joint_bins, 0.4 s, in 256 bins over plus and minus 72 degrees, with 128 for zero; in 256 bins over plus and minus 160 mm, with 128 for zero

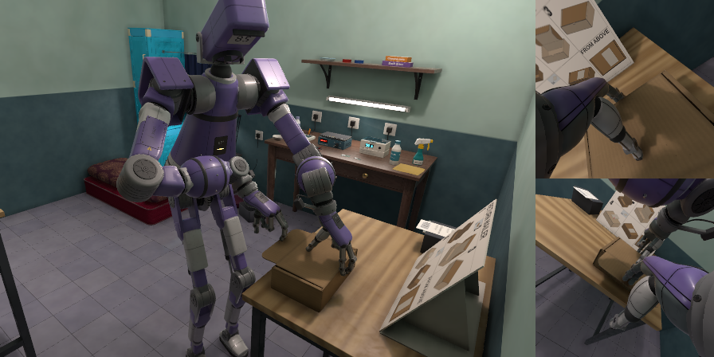R joints 72 36 -99 129 5 -78 83, 355 -9 882, 11 4 -99, 93 35 11, 79, tips 15 0 125, 24 94 125, 6 94 125, -10 40 66. L joints 61 11 -49 79 16 -89 59, 549 42 876, -18 -6 -98, -94 -27 19, 96, tips 15 12 123, 23 -103 125, 6 -107 126, -10 -40 66. Torso joints 493. Base. Camera 1042 -592 1429, -72 59 -38, 62 78 5

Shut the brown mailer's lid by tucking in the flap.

121 128 122 119 113 137 133 212 128 128 128 128 128 128 128 128 128 128 128 128 125 128 125 131 122 130 132 255 128 128 128 128 127 128 128 128 128 128 128 128 129 128 128 128
